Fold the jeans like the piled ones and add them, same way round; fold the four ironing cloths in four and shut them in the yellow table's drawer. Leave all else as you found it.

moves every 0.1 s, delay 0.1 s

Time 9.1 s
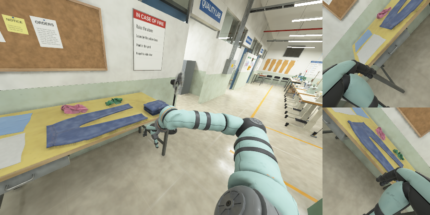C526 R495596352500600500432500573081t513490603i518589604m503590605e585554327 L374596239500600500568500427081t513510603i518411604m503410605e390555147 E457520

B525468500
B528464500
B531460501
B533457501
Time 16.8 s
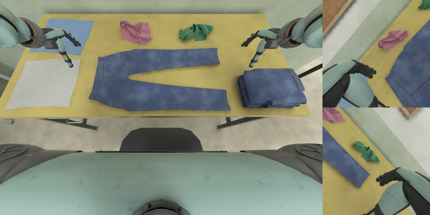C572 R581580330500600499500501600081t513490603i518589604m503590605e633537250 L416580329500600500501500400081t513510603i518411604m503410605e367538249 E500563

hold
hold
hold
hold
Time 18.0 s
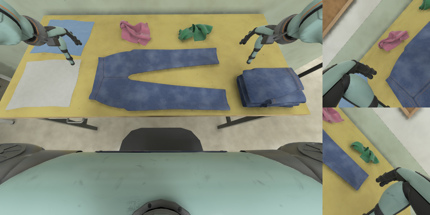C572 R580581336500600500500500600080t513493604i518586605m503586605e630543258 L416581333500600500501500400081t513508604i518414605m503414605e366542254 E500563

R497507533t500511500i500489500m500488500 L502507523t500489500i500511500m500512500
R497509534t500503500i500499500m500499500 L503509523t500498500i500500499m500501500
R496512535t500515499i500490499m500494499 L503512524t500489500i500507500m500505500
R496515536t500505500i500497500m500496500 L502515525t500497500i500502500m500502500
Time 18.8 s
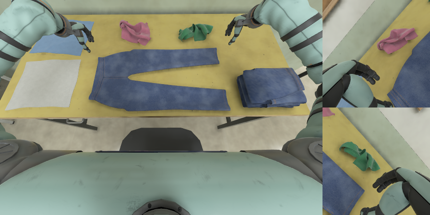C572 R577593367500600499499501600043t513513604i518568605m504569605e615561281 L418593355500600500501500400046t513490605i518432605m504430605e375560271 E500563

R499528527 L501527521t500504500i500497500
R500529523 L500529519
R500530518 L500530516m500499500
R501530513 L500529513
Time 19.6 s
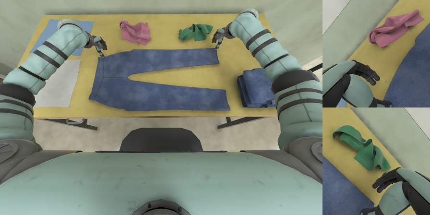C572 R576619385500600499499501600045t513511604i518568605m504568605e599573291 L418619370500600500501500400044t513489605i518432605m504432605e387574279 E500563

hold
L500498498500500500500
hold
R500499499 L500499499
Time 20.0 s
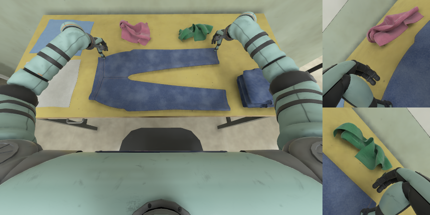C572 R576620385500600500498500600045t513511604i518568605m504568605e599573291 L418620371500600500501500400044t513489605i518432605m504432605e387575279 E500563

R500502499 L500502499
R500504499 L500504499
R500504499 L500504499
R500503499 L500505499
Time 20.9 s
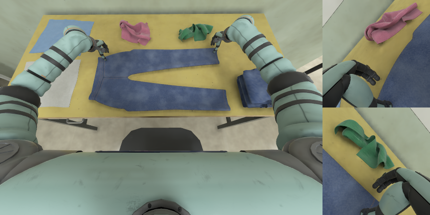C572 R576623385500600500498500600045t513511604i518568605m504568605e598574291 L418624371500600500501500400044t513489605i518432605m504432605e388576279 E500563

R500500499 L500500499
R500501499
R500501499 L501499499
R500501499 L501500499
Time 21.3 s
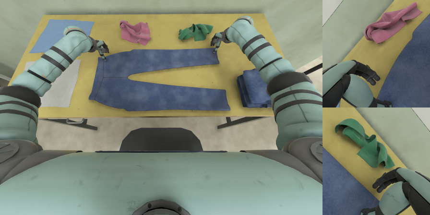C572 R576624385500600500499500600045t513511604i518568605m504568605e598575291 L418624371500600500501500400044t513489605i518432605m504432605e388577279 E500563

R500500499 L500500499
hold
hold
R500499498 L500499499
R500501498 L500500499
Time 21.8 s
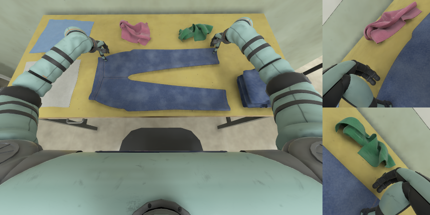C572 R576625385500600500499500600045t513511604i518568605m504568605e598575291 L418625371500600500501500400044t513489605i518432605m504432605e388577279 E500563

R500503499 L500502499
R500504499 L500502499
R500503499
R500502499 L501499498
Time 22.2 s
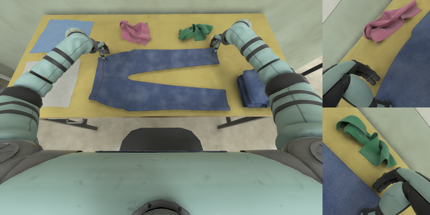C572 R576627385500600500499500600045t513511604i518568605m504568605e597576291 L418626371500600500501500400044t513489605i518432605m504432605e389577279 E500563

R500501499 L501500498
hold
R500501499
L500500500
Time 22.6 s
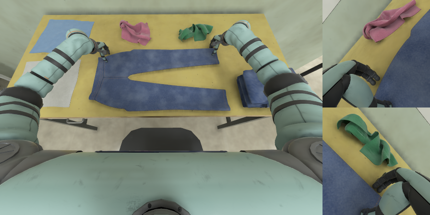C572 R576628386500600500499500600045t513511604i518568605m504568605e597576291 L418627371500600500501500400044t513489605i518432605m504432605e389578279 E500563

L500501500
L501501499
L501501499
L501502499
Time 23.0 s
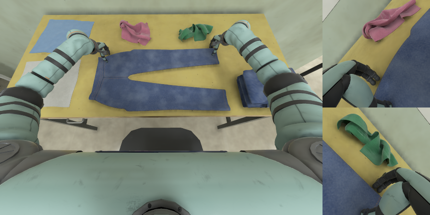C572 R576628386500600499498501600045t512510604i518568605m504568605e597576292 L418627371500600500501500400045t513489605i518432605m504432605e389578279 E500563

L500502499
R500502499
hold
Lt501501500
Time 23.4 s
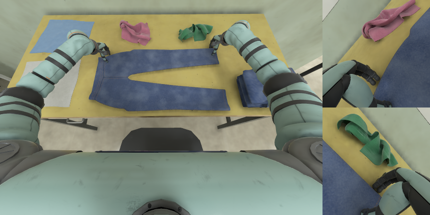C572 R576628386500600500498500600045t512511604i518568605m504568605e596576292 L418628371500600500501500400044t512489604i518432605m504432605e389578280 E500563

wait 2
R501502498t501505500i500495500m500495500 L500501499t501495500i500505500m500505500
R501501497 L500501498
R501501496i500495500m500495500 L500501497i500505500m500505500
R500501497t500504500i500495500m500495500 L500501497t500495500i500505500m500505500
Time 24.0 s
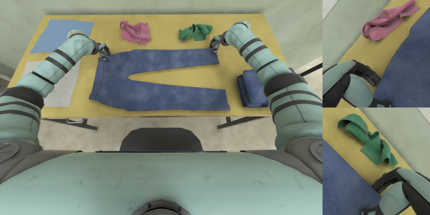C572 R576628385500600499499501600038t513513604i518564605m504564605e597576292 L418628371500600500501500400039t512487604i518436605m504436605e389578280 E500563

R500501497t500504500i500495500m500495500 L500501497i500505500m500505500
R500502497i500495500m500495500 L500501496t500496500i500505500m500505500
R501501497t500504500i500494500m500495500 L500501496t500496500i500505500m500505500
R501501496i500494500m500495500 L500501497t501496500i500505500m500505500
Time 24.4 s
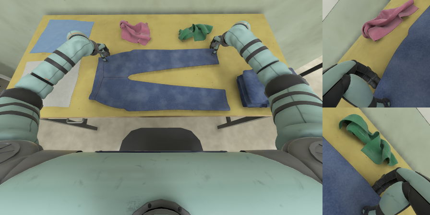C572 R576628384500600500498500600030t512516604i518558605m504559605e598577291 L418628370500600500501500400029t512483604i518441605m504442605e388578279 E500563

R500502496t500504500i500494500m500495500 L500501497i500505500m500505500
R500502496i500494500m500495500 L500501497t501497501i500506500m500505500
R501501496t500503501i500494500m500495500 L500501497t501497501i500506500m500505500
R501501497t501503501i500494500m500495500 L500501496t501497501i500506500m500505500
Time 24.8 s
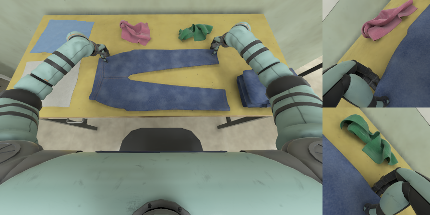C572 R576628383500600500499500600019t512521604i518552606m504553605e599577290 L418628369500600500501500400020t512479604i518446606m504447605e388578278 E500563

R500502497t500503501i500493500m500495500 L500501496t501495500i500506500m500505500
R500502496t500504500i500493499m500495500 L500501497t501495500i500507500m500505500
R501502496t500505500i500493499m500495500 L500502497t501495500i500507500m500506500
R501501496t501505500i500493498m500495500 L500501496t501495500i500508499m500506500
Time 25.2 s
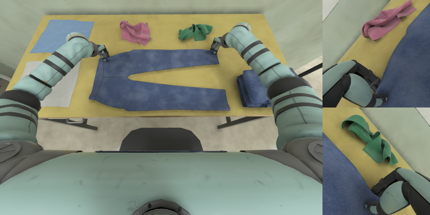C572 R576628382500600500498500600008t512525604i518545606m504547605e600577289 L418628368500600500501500400010t512475605i518452606m504453606e387578277 E500563

Rm500495500 Lt501494500i500509498m500506500
R501502498t500505500i500495498m500494500 L499502498t501494499m500507499
Rt500501500i499499500m500494500 Lt501496499i499505498m500503498
Rt501508498i499495498m500497498 Lt502483495i498513495m500507496
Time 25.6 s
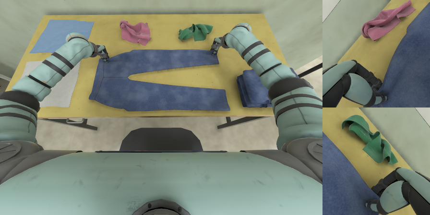C572 R576627381500600500499500600003t513528605i519543606m504543606e600577288 L418627367500600500501500400004t512473605i519456606m503457607e386578276 E500563

R500502499t502521492i497485494m500493495 L499501499t503471488i497520490m501510494
Rt504533484i497477488m501489492 Lt505464481i496526486m501513493
Rt504535481i496476486m501488492 Lt505464481
Ri495477487m502489494
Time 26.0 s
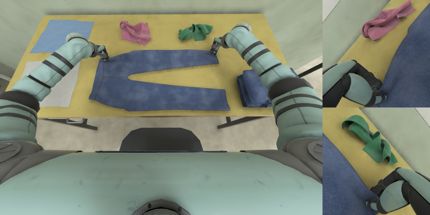C572 R576627382500600500499500600000t514530604i519541605m503540604e600577288 L418627367500600500501500400001t512472605i518458605m505458605e386578276 E500563

Rt504534481m501489494
R501501498i496476486 Lt505464481i496524486m501513493
hold
hold
Lt505463480
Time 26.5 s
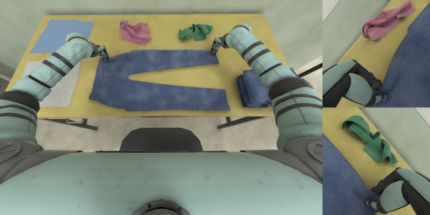C572 R576627381500600500499500600000t514531604i518542605m504540605e600577288 L418627367500600500501500400001t512472605i518458605m502459605e386578276 E500563

Li496525485
R501498497 L499499498
R501493494 L499495496
R500487491 L499491493
R500482489500500501500 L500487491
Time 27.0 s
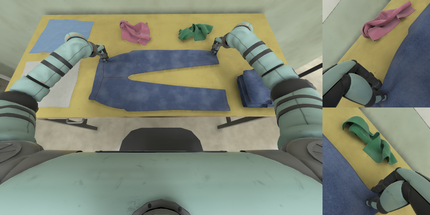C572 R576626379500600500499500600000t514531604i518542605m504540605e602577287 L418626365500600500501500400001t512472605i518459605m502459606e386578275 E500563

R501480487 L500486491
R501480487500501501500 L500486491
R501481487500500502500 L499486491
R501481486 L499486490
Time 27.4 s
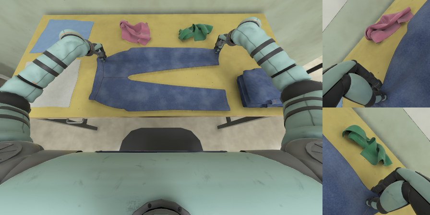C572 R576618375498600500499500600000t514531604i518542605m504540605e607575284 L418621362500600500501500400001t512472605i518459605m502459606e383576273 E500563

R501480484500500502500 L500485489
R500479483 L500485488
R500479483499500502500 L500484488
R501479482499500502500 L500485487
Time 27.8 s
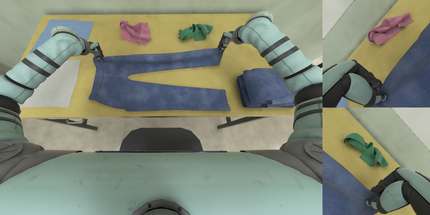C572 R576609368496600500499500600000t514531604i518542605m504540605e613571279 L418615357500600500501500400001t512472605i518459605m502459606e379572271 E500563

R501480481500500502500 L500486487
R501481481500500503500 L500486487
R501481480 L500486486
R500483479499500502500 L500487485
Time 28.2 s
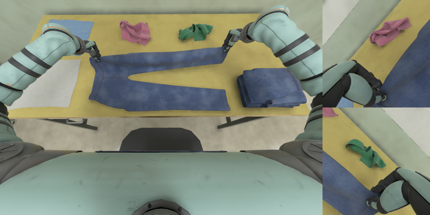C572 R576601360492600500499499600000t514531604i518542605m504540605e619566274 L418609352500600500501500400001t512472605i518459605m502459606e376568268 E500563

R500484479499500503500 L500489485
R501486479500500503500 L500490485
R501488479500500503500 L499490485
R501489479 L499491485
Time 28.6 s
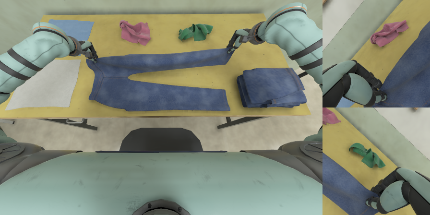C572 R576595351489599500499499600000t514531604i518542605m504540605e624561268 L418605346500600500501500400001t512472605i518459605m502459606e373564264 E500563

R501490479499500502500 L500493486
R501491480500500503500 L500494486
R501492482500500503500 L500494487
R501493483 L500494488
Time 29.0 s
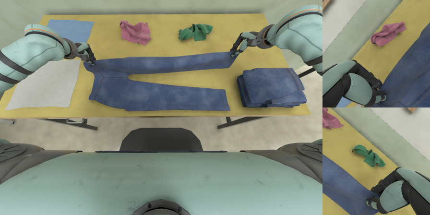C572 R576592343485599500499500600000t514531604i518542605m504540605e628556261 L418602340500600500501500400001t512472605i518459605m502459606e370561260 E500563

R501495487499500502500 L500496491
hold
hold
hold
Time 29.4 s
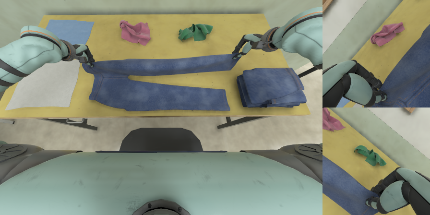C572 R576591339483599500499500600000t514531604i518542605m504540605e630552257 L419601337500600500501500400001t512472605i518459605m502459606e369558258 E500563

R500498499
hold
hold
hold
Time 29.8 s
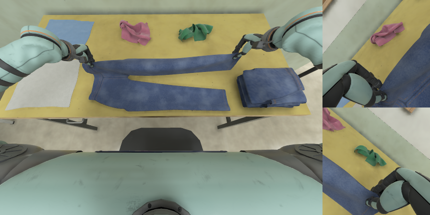C572 R576591339483599499499500600000t514531604i518542605m504540605e630552257 L419601337500600500501500400001t512472605i518459605m502459606e369558258 E500563

hold
hold
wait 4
R501499493505500500500 L499498494504500499500
R501500486510500501500 L499499490509500498500
